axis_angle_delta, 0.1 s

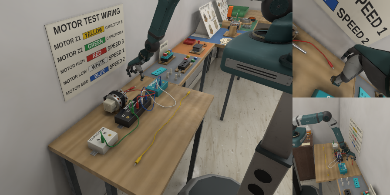R 654 77 922, -3 -4 -100, 99 16 -4, 45, tips 15 5 122, 15 86 121, 6 44 74. Camera -113 794 1492, 57 -60 -56, -72 -69 0

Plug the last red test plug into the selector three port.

position: 1.4 0.0 -3.0; rotation: -0.39 -0.66 0.64 2.4; gripper: 3.0; thumb: 0.1 1.1 -1.5; index: 0.1 -1.1 -1.3; middle: 0.0 -0.1 -0.1
